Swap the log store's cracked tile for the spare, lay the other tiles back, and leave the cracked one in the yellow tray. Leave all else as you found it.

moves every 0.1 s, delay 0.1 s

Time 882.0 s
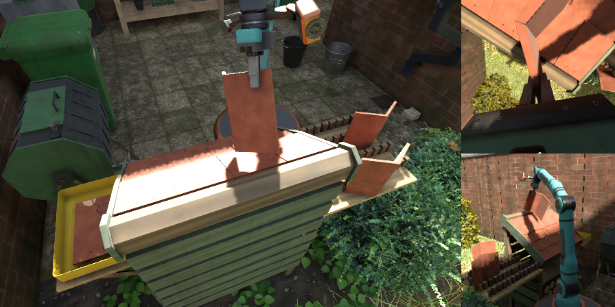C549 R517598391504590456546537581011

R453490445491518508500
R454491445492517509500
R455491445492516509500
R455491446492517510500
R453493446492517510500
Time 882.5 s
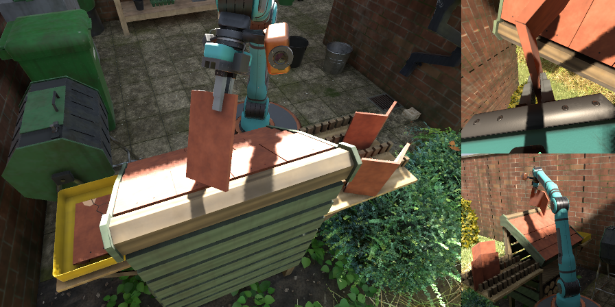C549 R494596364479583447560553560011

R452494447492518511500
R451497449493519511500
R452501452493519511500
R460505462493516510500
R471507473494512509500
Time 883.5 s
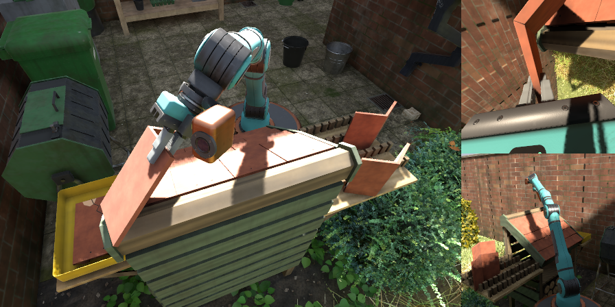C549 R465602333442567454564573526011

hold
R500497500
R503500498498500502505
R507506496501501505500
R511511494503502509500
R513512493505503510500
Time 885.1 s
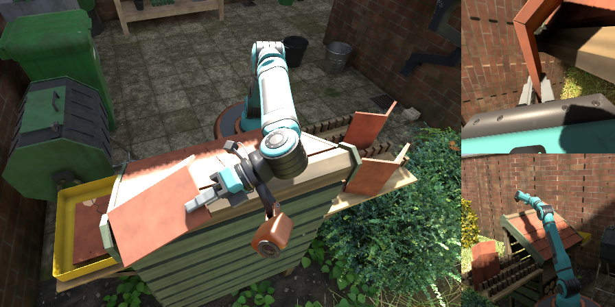C549 R481629322414540469525587543012

R518542500517509497505
R513539501516511495505
R507529502513511493505
R500517501510511489505
R492506500507509488505
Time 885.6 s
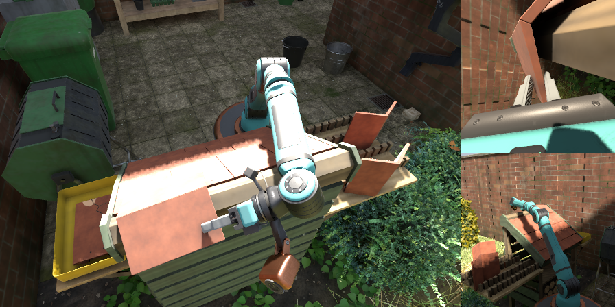C549 R488646320410542488528577558023

R484500498505507489505
R481500498503505492505
R485504499502505496505
R490507502501504499505
R494510503500504501505
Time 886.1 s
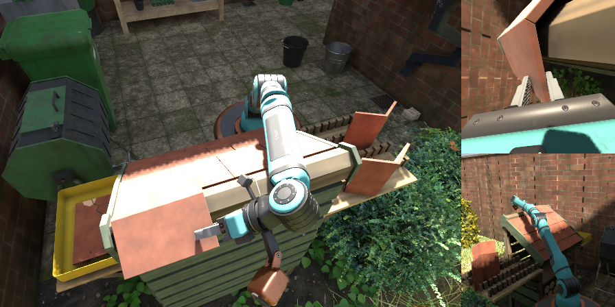C549 R485650318416554500544568559032

R496507504500504501505
R498504503500503501505
R498501503
R498500503500502500500
hold
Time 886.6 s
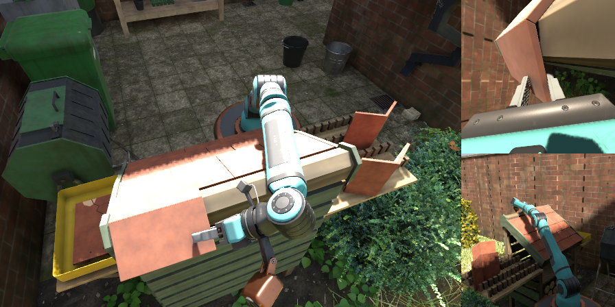C549 R483654318414551502542570557033

hold
hold
R498501502500502498524
R499500502
R504497502
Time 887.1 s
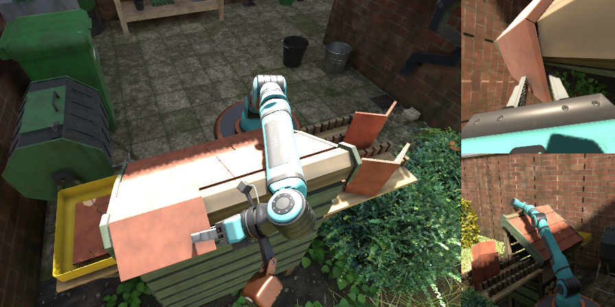C549 R483654318414551503543570557051

R512490502
R525483501
R536477501500499500496
R548474506502496498500
R556472515505493496496
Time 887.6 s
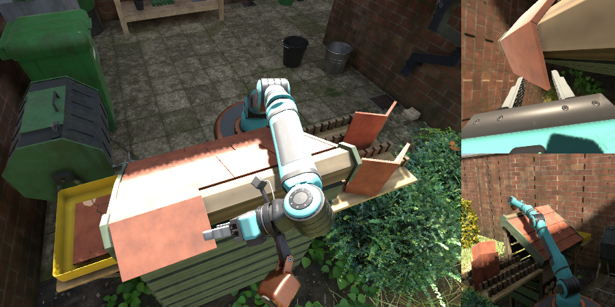C549 R494648318414551503543569557053

R559473524507490494500
R560475529508487492496
R559478532508486492500
R557480535509486492497
R556483538509486492500
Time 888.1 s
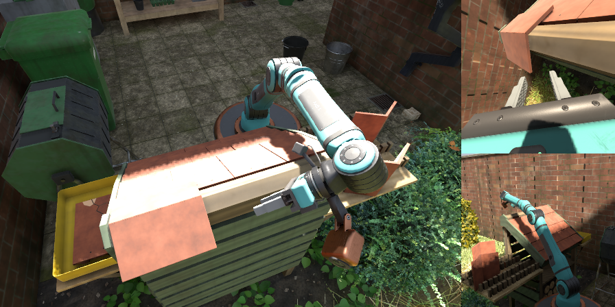C549 R522637330420560494537557573042

R556485540509486492500
R555486543508487492500
R554488544508487492500
R553491546508487492500
R553493547508487492500
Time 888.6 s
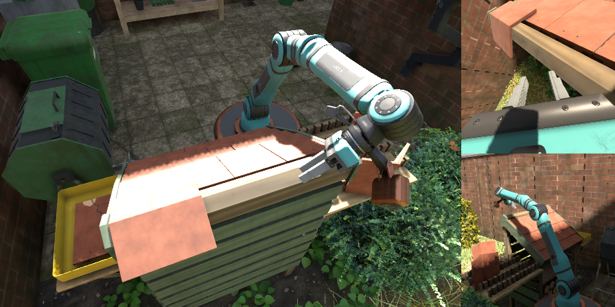C549 R549631350430570486524542588042

R553495548507487492500
R552497549507487492500
R551500550508487492500
R551503550508487492500
R551505550508488493500
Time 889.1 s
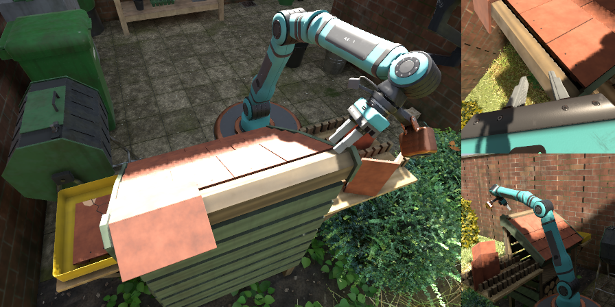C549 R574630373443580481507528596042

R551507550508488493500
R550510550508488493500
R550513550509488493500
R550515550509488494500
R551518549509488494500
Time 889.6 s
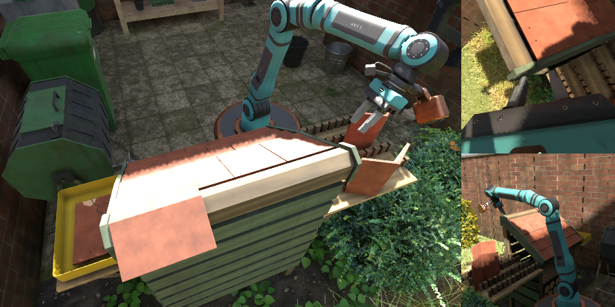C549 R598635397455587482489515598042

R550519549509488494500
R550521548509488495500
R550522547509488495500
R550523547509488495500
R550524547509488494500
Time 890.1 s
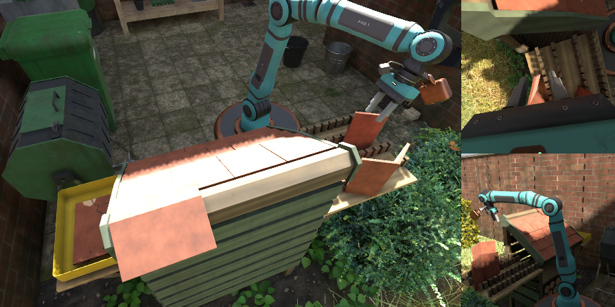C549 R622645419465593486469503595042

R549524547508487494500
R549525547508487494500
R549525547507488494500
R549525547507488493500
R549526548507488493500
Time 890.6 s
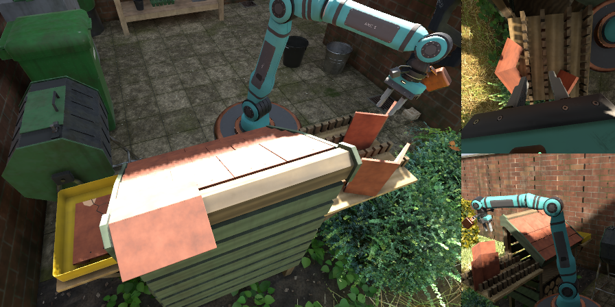C549 R645657442476597492450495586042

R548526548506488492500
R548526548506489492500
R547525549505489491500
R546525550505489491500
R545526551504489490500
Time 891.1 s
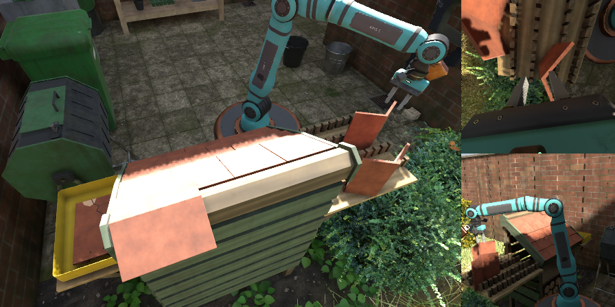C549 R667670465488599497433494574042

R542527550504490490500
R534524542504492492500
R525520531503495494500
R516516519502497496500
R509512511
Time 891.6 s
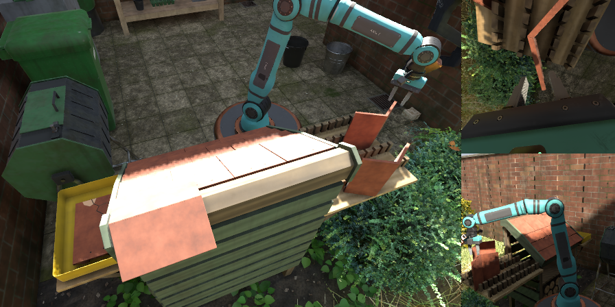C549 R684681484500600502423499564042

R503507505
R501502502500500499500
hold
hold
hold
hold
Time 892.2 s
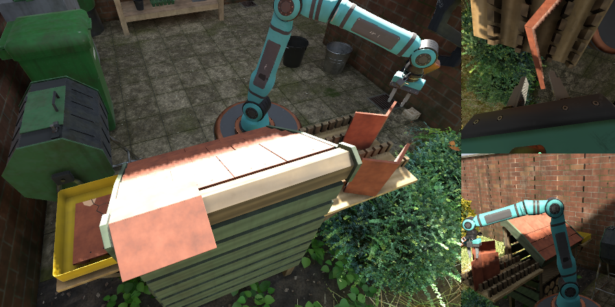C549 R685684486502600503422500563042

hold
R499500501
hold
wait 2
R499514502
R498529503500501500494
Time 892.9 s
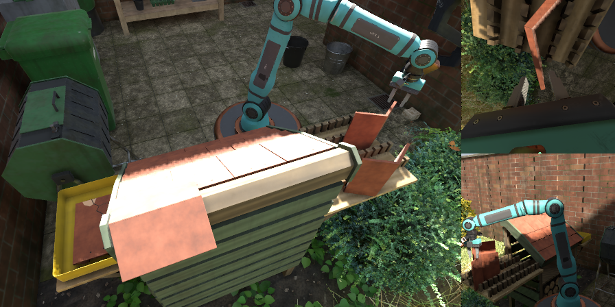C549 R685685486502600503422500563042

R498535503
R499529502500500500486
R499519501
R500510501
hold
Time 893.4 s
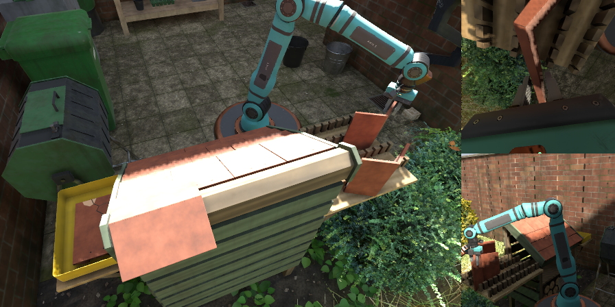C549 R684698487502600503423500563028

hold
R499499501500500499494
hold
hold
hold
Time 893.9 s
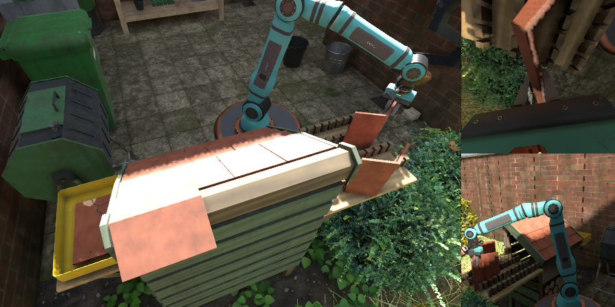C549 R684699487503600503423500563022

R500499501500500500478
R500498501
hold
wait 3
R494491493504500497500
R487485486509500493500
